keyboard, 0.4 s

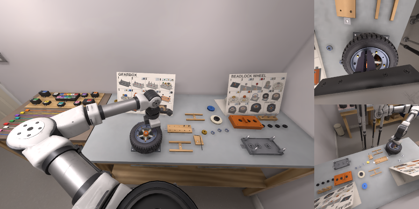R -21 527 376, 0 100 0, 30 0 -96, 5. Base. Head 0 42. Camera 626, 0 67 74, 100 0 0

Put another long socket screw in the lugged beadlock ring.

> f6 z13
